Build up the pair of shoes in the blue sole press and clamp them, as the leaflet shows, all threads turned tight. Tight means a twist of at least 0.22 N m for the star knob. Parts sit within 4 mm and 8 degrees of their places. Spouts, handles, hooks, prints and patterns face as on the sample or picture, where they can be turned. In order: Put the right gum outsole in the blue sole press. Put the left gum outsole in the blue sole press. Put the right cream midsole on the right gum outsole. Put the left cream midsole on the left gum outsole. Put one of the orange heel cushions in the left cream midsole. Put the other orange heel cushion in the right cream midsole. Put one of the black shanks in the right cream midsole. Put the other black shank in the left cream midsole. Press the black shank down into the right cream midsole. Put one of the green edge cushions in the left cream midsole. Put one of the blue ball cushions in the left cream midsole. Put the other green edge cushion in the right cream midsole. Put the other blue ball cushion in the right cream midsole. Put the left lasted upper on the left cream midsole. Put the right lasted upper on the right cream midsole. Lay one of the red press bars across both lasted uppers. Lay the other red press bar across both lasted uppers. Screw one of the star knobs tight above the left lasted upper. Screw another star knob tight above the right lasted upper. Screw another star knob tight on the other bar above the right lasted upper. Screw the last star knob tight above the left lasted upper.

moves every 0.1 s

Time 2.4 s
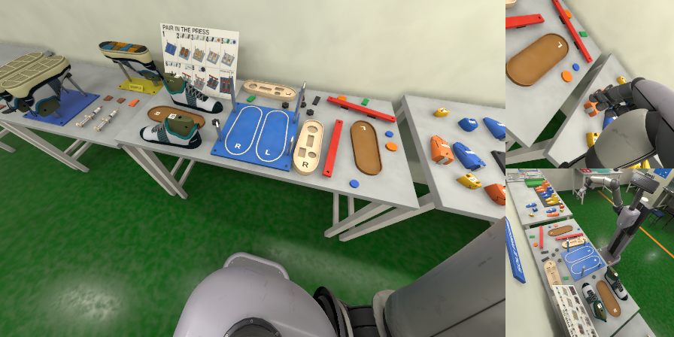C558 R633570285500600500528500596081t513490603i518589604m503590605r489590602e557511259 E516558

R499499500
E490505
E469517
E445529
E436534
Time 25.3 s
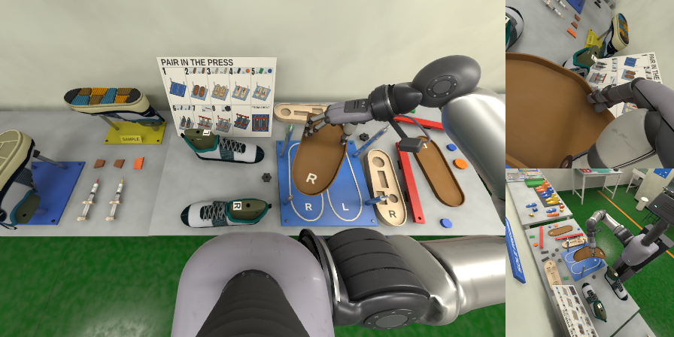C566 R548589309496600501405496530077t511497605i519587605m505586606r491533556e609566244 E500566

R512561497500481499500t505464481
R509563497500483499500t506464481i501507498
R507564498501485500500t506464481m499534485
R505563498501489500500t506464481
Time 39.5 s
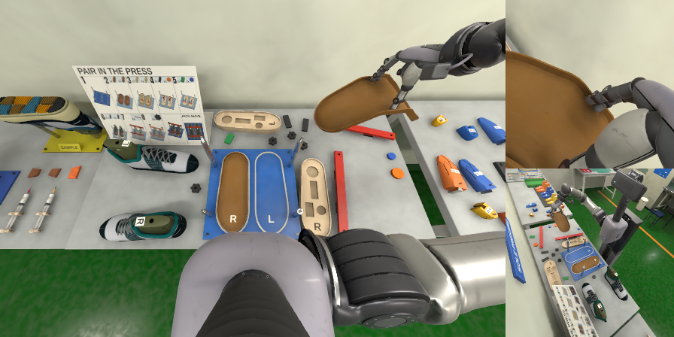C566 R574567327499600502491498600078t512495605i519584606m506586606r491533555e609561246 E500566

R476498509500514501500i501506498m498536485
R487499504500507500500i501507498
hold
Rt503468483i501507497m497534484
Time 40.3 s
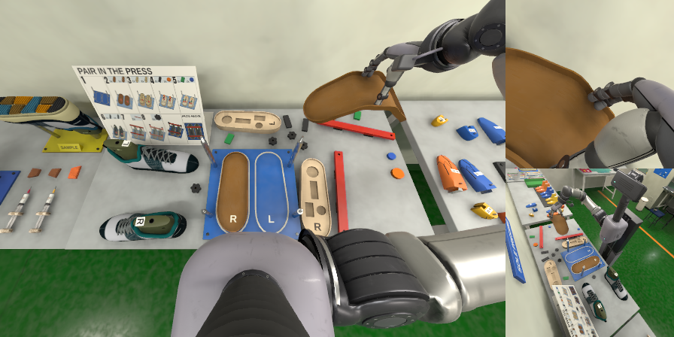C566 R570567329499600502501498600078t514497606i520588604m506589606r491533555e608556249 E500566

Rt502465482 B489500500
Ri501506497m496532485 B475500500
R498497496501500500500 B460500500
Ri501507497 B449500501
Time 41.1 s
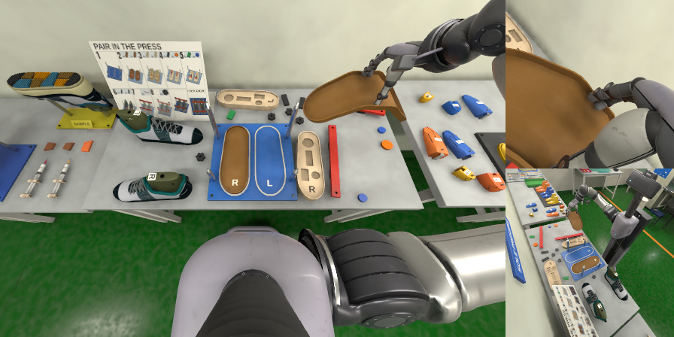C566 R570567329499600502500498600078t514497605i520588604m505588606r491533555e608556249 E500566

Ri501500500 B449500501
Ri501499500m496532485 B460500500
B474501500
Rt502464480i499500500
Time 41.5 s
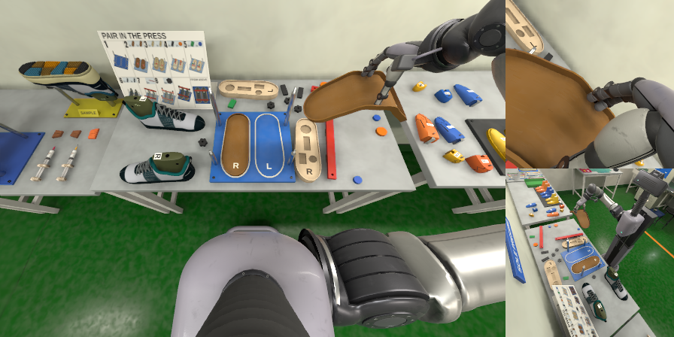C566 R570567330499600503501497600078t513497605i521587604m505588606r491533555e608557251 E500566

Ri499502500
hold
Rt502464480
Ri500503499m498533485
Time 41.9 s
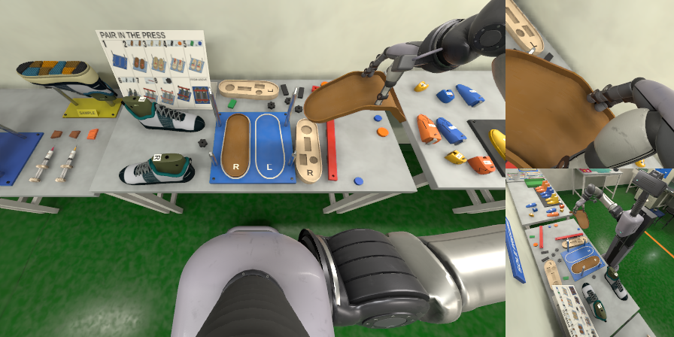C566 R570567329499600502501498600078t513497605i520587605m504587606r491533555e608556248 E500566

Ri500504499
hold
Ri500505498m499533485
hold
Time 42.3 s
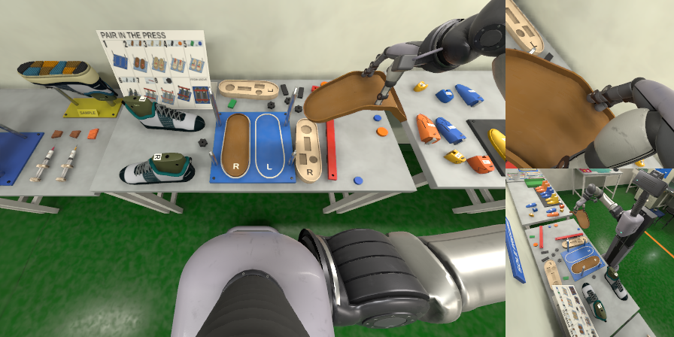C566 R570567329499600502501498600078t513497605i520586605m505587606r491533555e608556248 E500566

Rt502463479i500506498
hold
Ri500507497
Ri500507497
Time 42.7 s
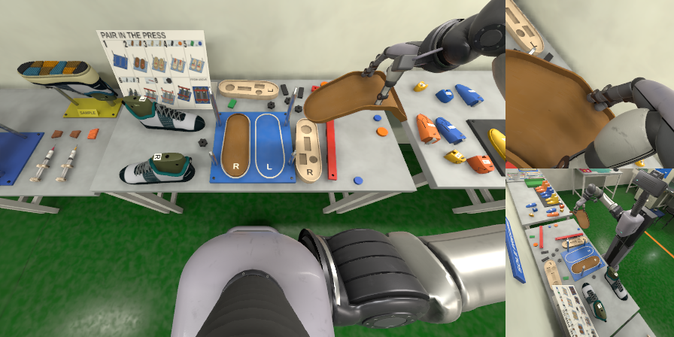C566 R570567329499600502500498600078t513497605i520587605m505588606r491533555e608556249 E500566

Ri500508497m499533485
hold
R496500498500505500500i499509496
R493501496500512500500
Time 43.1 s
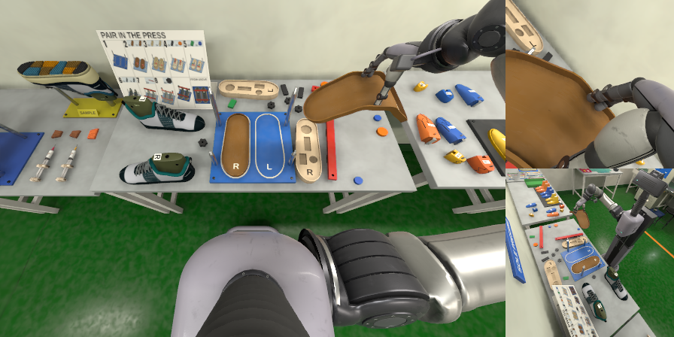C566 R569567329499600502503498600078t513497605i520587605m505588606r491533555e608556249 E500566

R486504493500519500500i499510496
R480507490500522500500m500533485
R473511488500523500500
R468514488500523500500i499511495
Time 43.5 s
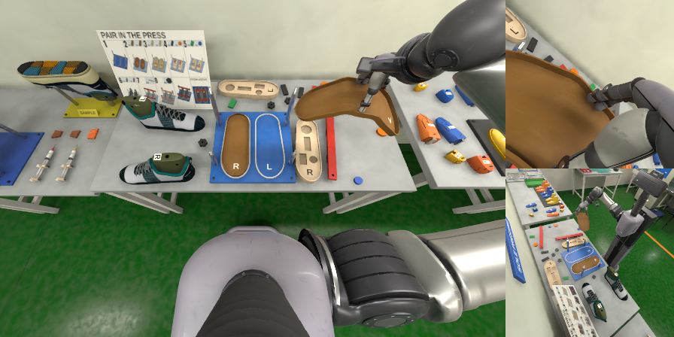C566 R563570326500600502528498596078t513497605i520587605m505588606r491533555e607553251 E500566

R463516490500523500500
R461518492500523500500
R459520496500523500500i499512495
R459521499500523500500
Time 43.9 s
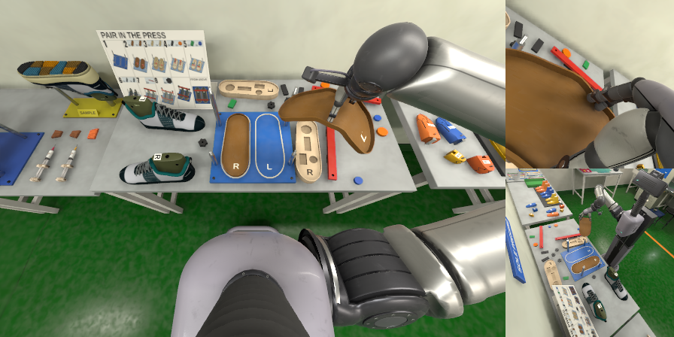C566 R550577323501600502553498585078t513497605i520587605m505588606r491533555e602542259 E500566

R459523504500523500500i499513494e463466543
R460524507500523500500e458472545
R461525512500523500500i499513494e453479547
R463526516500523500500i499513494
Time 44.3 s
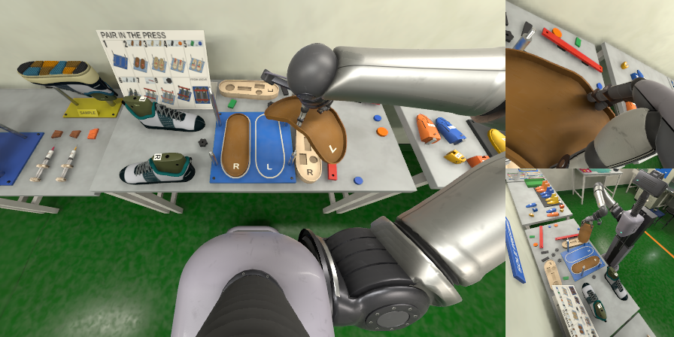C566 R537585326502600501574498567078t513498606i520588605m505589605r491533555e588531274 E500566

R465527520500523501500m501532485
R467528523500523501500
R470529526501523501500
R473530528501523500500t503462478i498513493
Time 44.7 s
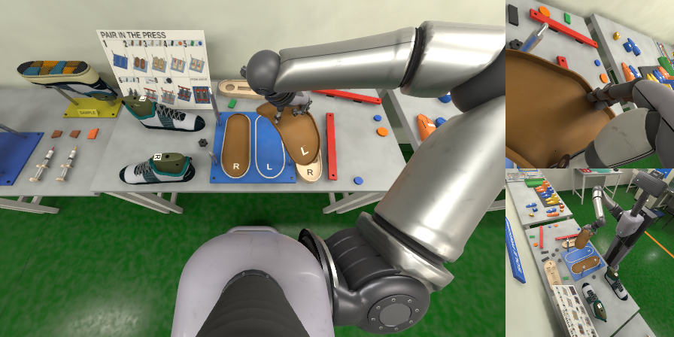C566 R526595334501600501590498544078t514498606i520588604m505589605r491533555e571530289 E500566

R477533530501523500500e456521534
R480536531500523500500e459527531
R484543529500523500500e463533528
R488549525500522500500t501461478e465537525
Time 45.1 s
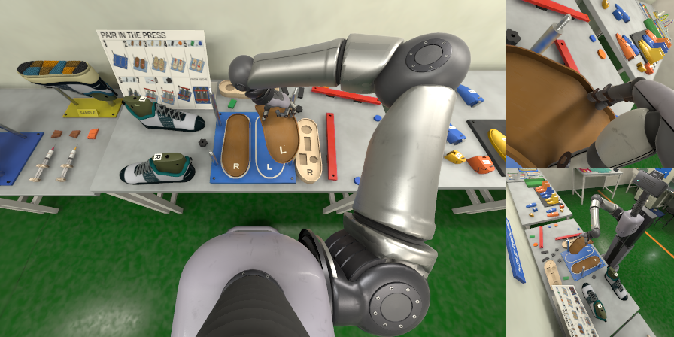C566 R520609345502600500598498518078t515499606i520589604m505589605r491533555e556538300 E500566

R492554518501519500500t501462479e472540521
R495557511501516500500
R498552505501511500500i498514493m501531486
R499543501
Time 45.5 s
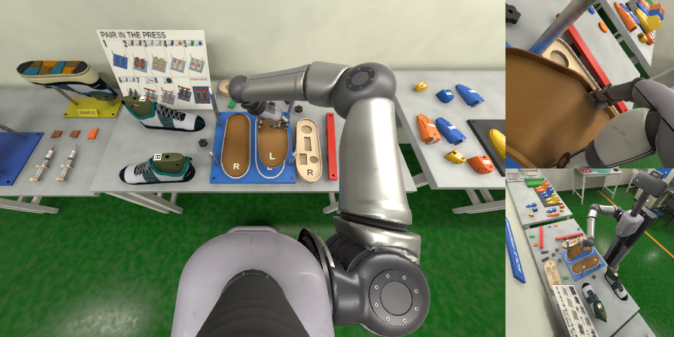C566 R518628349502600500600498500078t514499606i520589604m505590605r491533555e547551306 E500566

R500534500500503500500
R500528499m501530486
R499525499t502461479i497513493e497516502
R499523499i497512493e498516502
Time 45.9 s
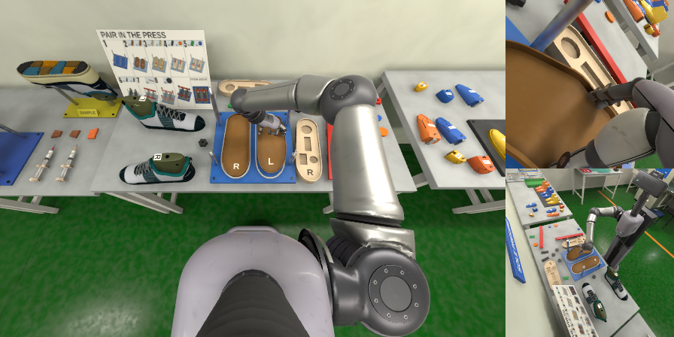C566 R519638349502600500600498498078t514500606i520590604m505591605r491533555e544557308 E500566

R499524499m501529486e497517502
R499524499e496515501
R499524499m501529487e495516501
R500523499t501461479
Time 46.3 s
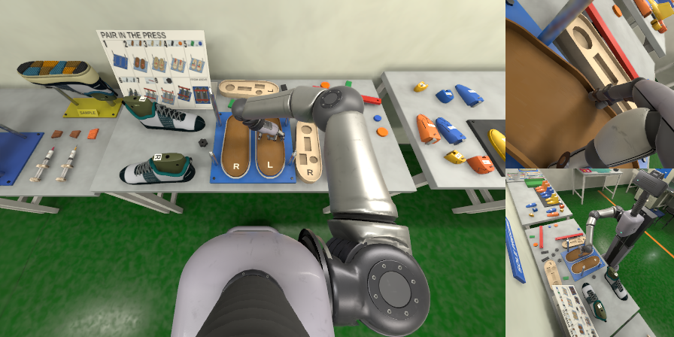C566 R518647349502600500600498498078t514500606i520590604m505591605r491533555e543563309 E500566

R500517499i498512494m501528487
hold
Ri498511494m501528487
hold
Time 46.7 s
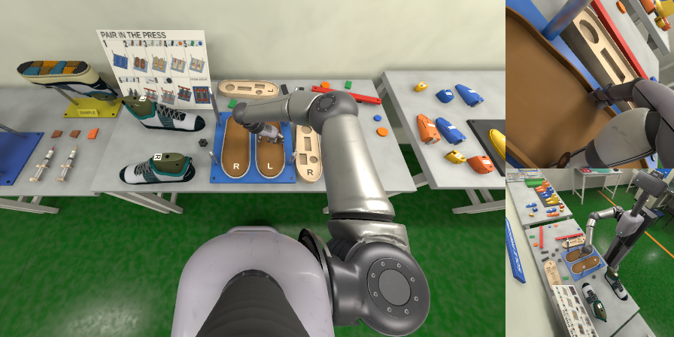C566 R519650349502600500600498498078t514500606i520590604m505591605r491533555e542566309 E500566

Rm501527487
hold
Rt501461479m501527488
R499500500t500461478
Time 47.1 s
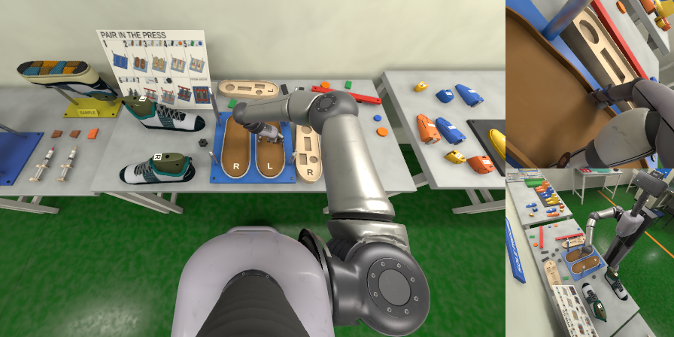C566 R519650349502600500600498498078t514500606i519590604m505590605r491533555e542566309 E500566

R498502500498499501500i499511494
R498504499
R498506499
Rt501461479
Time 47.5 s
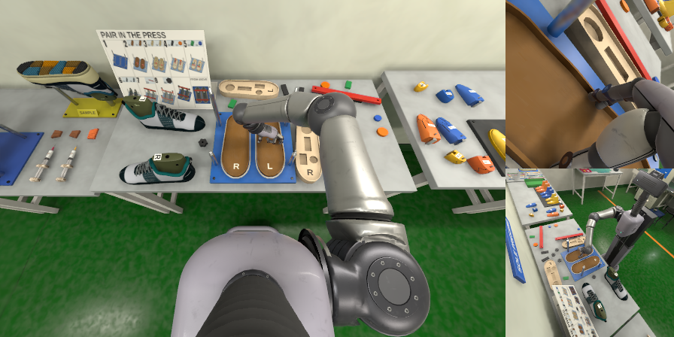C566 R518652349501600498600499499078t513500606i520589604m505590605r491533555e541567309 E500566

hold
Rt501462480m501527489
Rt501462480m501526489
hold
Rt501475491i500505498m501516495
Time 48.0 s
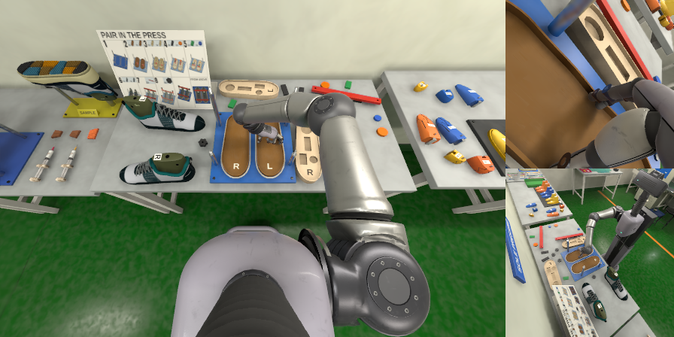C566 R518652349500600498600500499078t513500606i520589604m505590605r491533555e541568309 E500566

R499499499t500492497i500497500m500500499
R499495499t499497498i500496501m500496500
R499489499t499499499i500493501m500495500
R499482500i500493501m500494500
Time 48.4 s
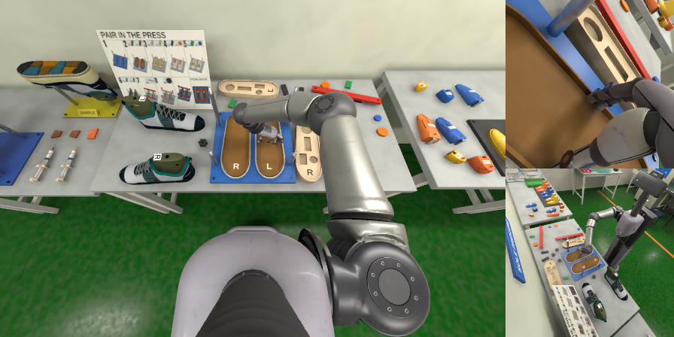C566 R518651349501600498600499499074t513499605i520585605m505587605r491533555e541567309 E500566

R500475499500495500500
R501471498500489500500m500495500e513478498
R505468498500480499500t500498500e520473496
R509469497500473499500t500500499
